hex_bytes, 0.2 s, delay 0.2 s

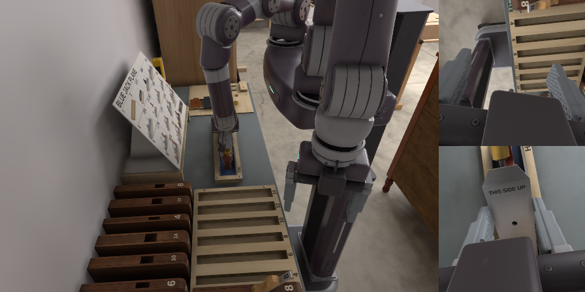R -7 625 895, -1 71 71, 100 -1 3, 49. L 155 393 320, 0 100 1, -97 -1 25, 94. Base. Camera 716, -3 62 79, 100 5 0

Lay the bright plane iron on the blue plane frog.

8007FF83D80080080094D800800800800800800000800800800
